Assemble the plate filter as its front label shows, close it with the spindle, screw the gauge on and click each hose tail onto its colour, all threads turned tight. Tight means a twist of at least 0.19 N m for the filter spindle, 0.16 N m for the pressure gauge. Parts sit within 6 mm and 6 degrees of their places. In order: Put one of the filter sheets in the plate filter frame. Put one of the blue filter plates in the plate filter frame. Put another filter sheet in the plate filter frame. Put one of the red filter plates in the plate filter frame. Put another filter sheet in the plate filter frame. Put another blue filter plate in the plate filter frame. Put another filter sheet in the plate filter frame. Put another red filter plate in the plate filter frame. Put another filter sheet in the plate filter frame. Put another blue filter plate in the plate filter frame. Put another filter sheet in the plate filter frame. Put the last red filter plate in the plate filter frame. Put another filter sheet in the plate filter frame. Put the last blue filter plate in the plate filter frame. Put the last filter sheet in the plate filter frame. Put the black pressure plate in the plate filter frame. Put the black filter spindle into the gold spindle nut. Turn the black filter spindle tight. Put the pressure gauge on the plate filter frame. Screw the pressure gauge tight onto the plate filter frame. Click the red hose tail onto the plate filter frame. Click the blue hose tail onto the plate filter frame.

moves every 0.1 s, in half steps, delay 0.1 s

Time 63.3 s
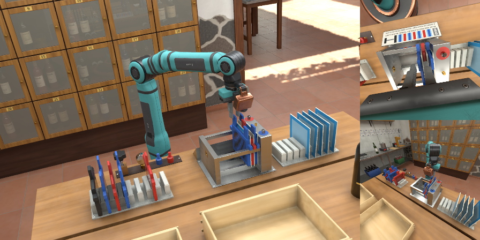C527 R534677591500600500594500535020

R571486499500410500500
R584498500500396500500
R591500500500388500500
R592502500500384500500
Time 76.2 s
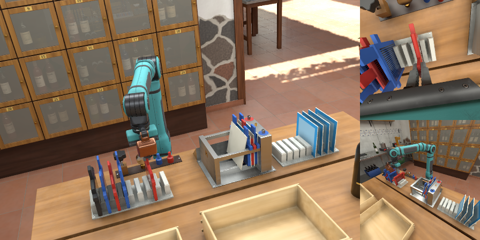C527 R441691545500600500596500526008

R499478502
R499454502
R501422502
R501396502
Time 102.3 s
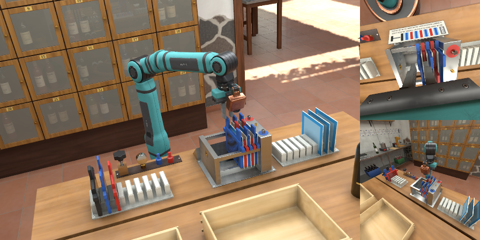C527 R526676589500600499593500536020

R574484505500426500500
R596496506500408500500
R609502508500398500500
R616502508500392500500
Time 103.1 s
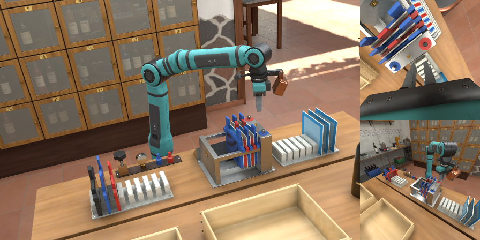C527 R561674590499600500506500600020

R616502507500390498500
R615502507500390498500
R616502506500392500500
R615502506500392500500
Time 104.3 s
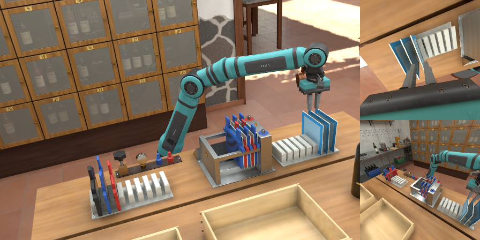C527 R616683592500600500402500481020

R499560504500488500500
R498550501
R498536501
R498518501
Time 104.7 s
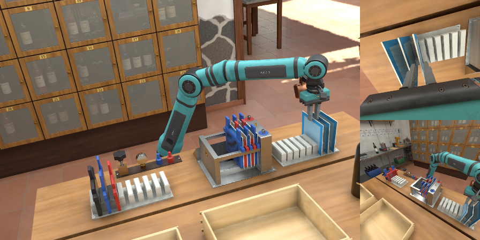C527 R616694593500600500404500473020

hold
hold
hold
R499498502500500500480
hold
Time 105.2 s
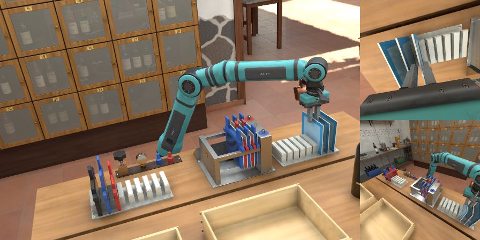C527 R616696593500600500404500474020

hold
hold
R498486501
R498468501
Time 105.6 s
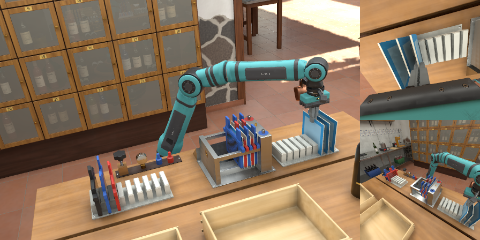C527 R616696593500600500404500474002

R498436501
R497406503
R495382503498502499500
R491370502498504499500
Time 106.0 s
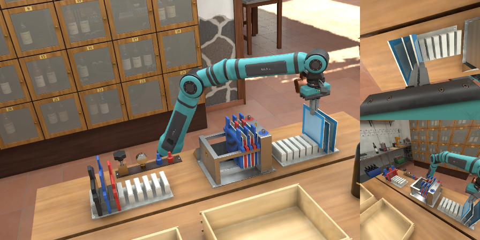C527 R616685592500600500404500474002

R478370498501518498500
R456378493501540496500
R431392486500566492500
R408404481500588490500
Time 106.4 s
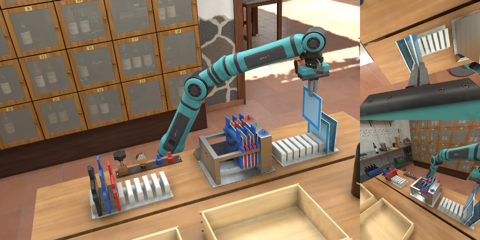C527 R612663591501600500401501488002

R395418478499600488500
R390426478501604488500
R389430477499606488500
R384434475500606489500
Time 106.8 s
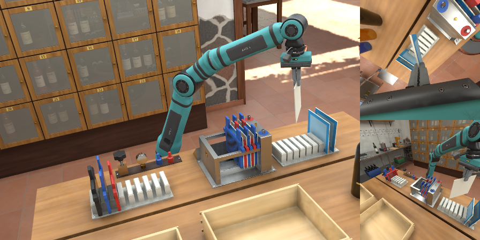C527 R596650588507600498409507540002

R380448473502606492500
R372466474503604494500
R367482476505604496500
R367492476505602498500
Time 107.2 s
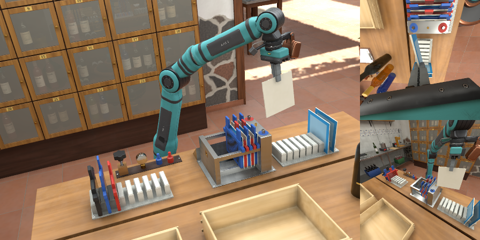C527 R573640582510599493460510591002

R367496475507600498500
R366498475508598499500
R364498476508598500500
R366496476506600499500
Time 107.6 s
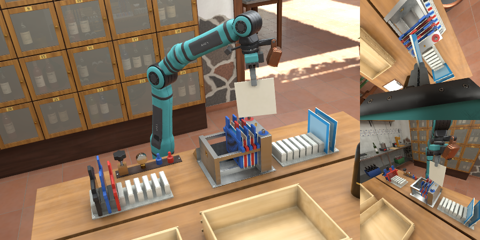C527 R552640578507600493513506599002

R368496477506598500500
R370496478506598499500
R382500479507588500500
R401506485506578500500
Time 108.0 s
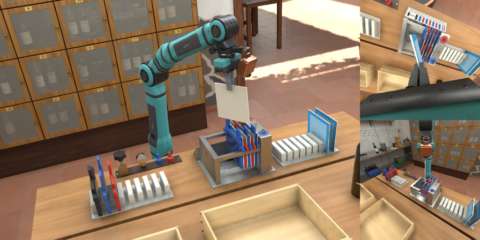C527 R526640573504600495573501568002

R435526491505560504500
R471550498503544507500
R502576505501530507500
R524594510501522509500
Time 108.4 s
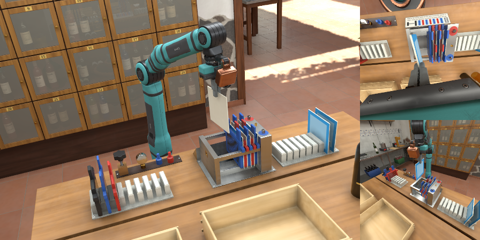C527 R515644571501600497592500540002

R529590513501516509500
R526572511500512506500
R517544507501508504500
hold
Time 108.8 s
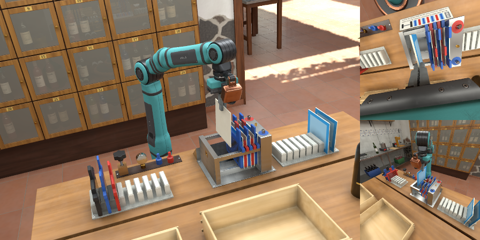C527 R520661573495600498596506528002

R501504502
hold
hold
R501512504
R503530505
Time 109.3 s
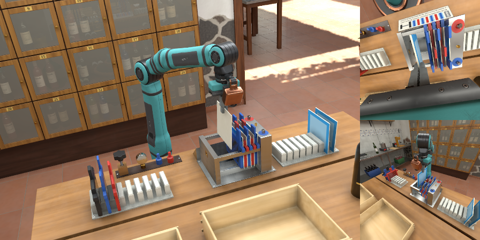C527 R521663573494600498596506527002

R503552505
R501566504
R499582502
R499590502
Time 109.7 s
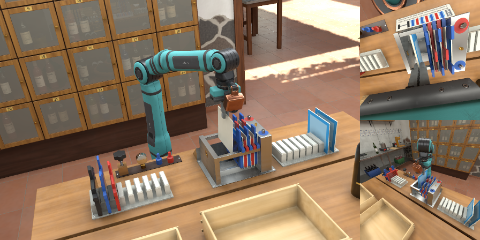C527 R522671573494600499596506527002

R499582502
R499562504
R497542503
R497530503
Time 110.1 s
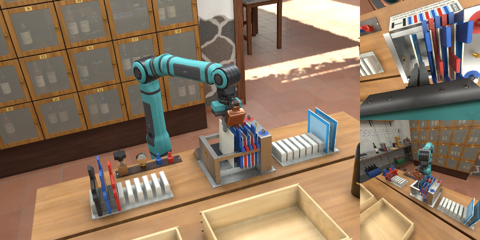C527 R522685573494600499596506527002

R498516501
hold
hold
hold
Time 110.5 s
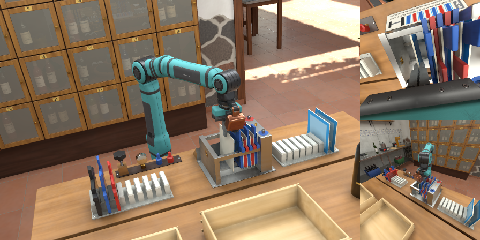C527 R522690573494600498596506527002

R498498501500502500518
hold
hold
hold
R499486502
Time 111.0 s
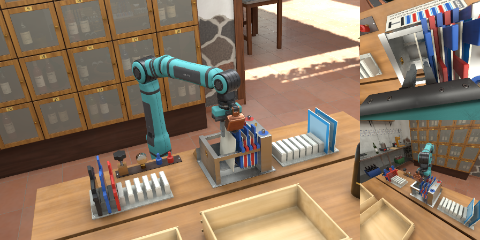C527 R522691573494600499596506526020

R499466502
R498444501
R494430500
R476434496
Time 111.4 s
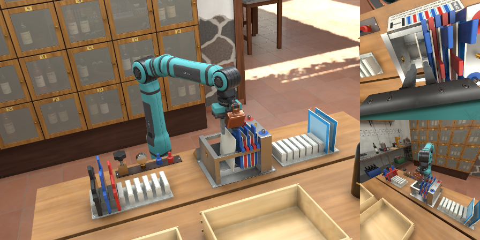C527 R522686573494600499596506526020

R452452487
R419472476501500498500
R391484467
R375490463501500498500
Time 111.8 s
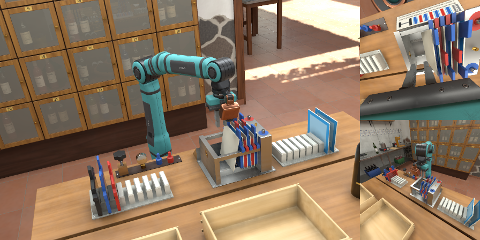C527 R517677572494600499596506526020

R370492461
R368492461
R368492459498500499500
R368494459
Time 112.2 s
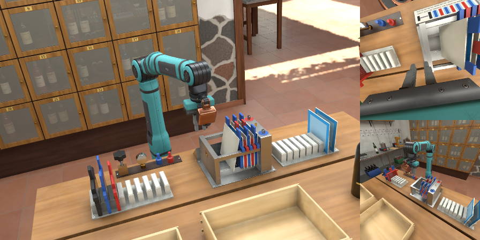C527 R496676565496600499596504526020

R368494459501500498500
R368494459
R368494459
R370494459500500500500
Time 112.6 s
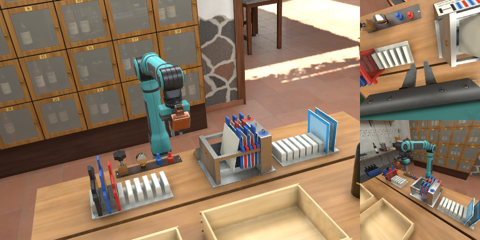C527 R470675556498600500597502526020

R370492459
R370492459
R368494459500498500500
R368494459
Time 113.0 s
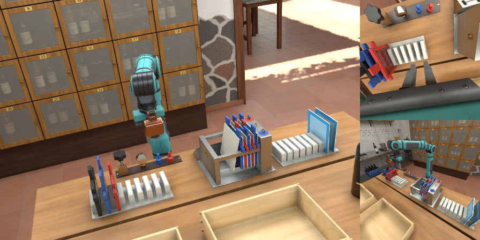C527 R447674549499600500597501526020

R368494459500500500500
R372494459500500500500
R376496460
R391510466500500500500
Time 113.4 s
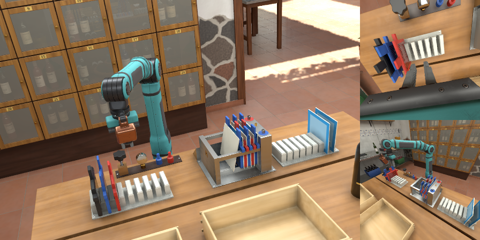C527 R423673541500600500596500526020

R418532474
R448554484
R477574494
R492576498
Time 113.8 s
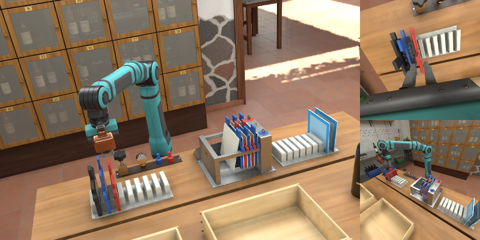C527 R408676536500600500597499526020

R499564502
R501542502
R501520502
hold
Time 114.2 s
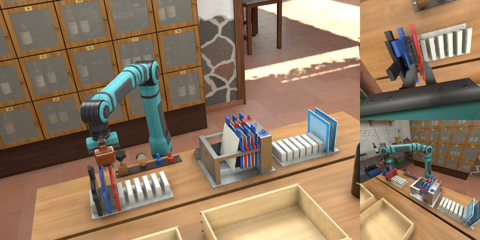C527 R406690535500600500596500526020

hold
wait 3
R503498503
hold
hold
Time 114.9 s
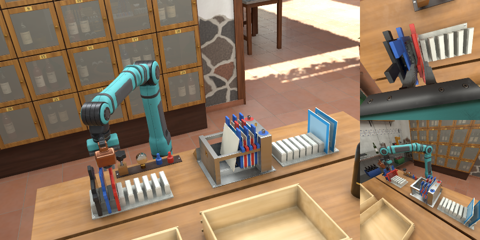C527 R406691535500600500596500526020

hold
R501496502500500500480
hold
hold
hold
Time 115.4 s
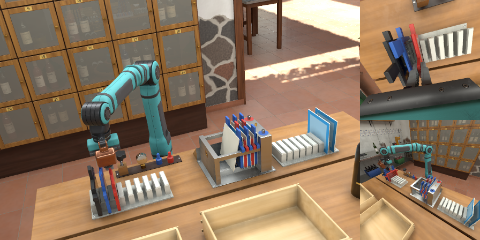C527 R406691535500600500596500526007

R502494501
R501478502
R501452502
R501418502
R501390502
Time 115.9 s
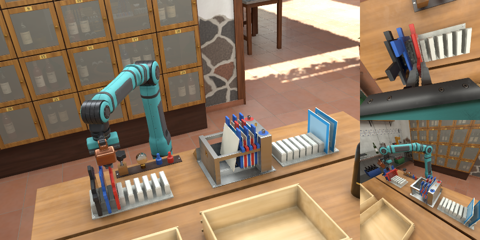C527 R406689535500600500596500526008

R503372503
R511368505
R532378513
R556396521
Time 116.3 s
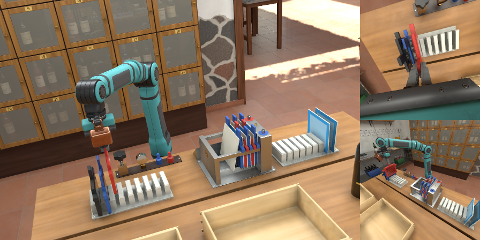C527 R407667536500600500596500526008

R589424532
R609450540
R625472544
R628482547
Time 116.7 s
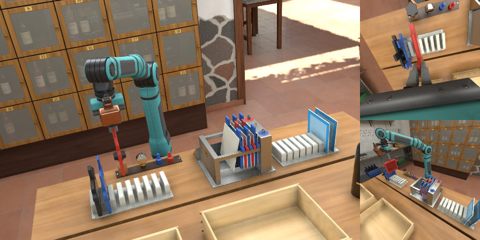C527 R420652540500600500596500526008

R628488547
R628490547
R629488545
R631488546
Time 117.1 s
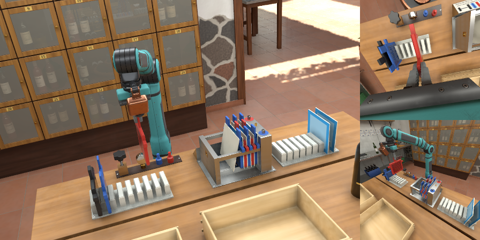C527 R440650547499600500596501526008

R631488546
R628490547
R629492545
R629492545
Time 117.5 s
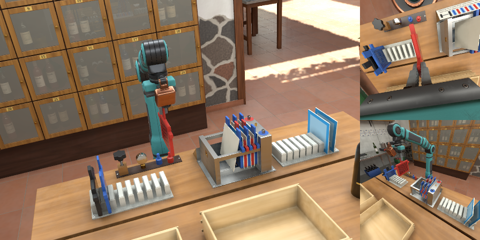C527 R463648555499600500596501526008

R629494545
R629496545
R629498543
R627504543
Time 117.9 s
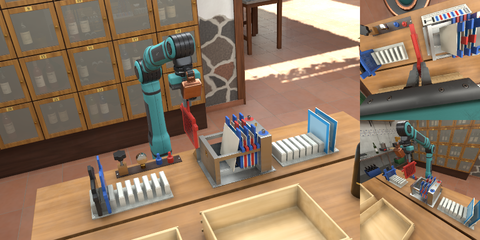C527 R489647563499600500596501526008

R620522539
R605538533
R581546524
R554540517
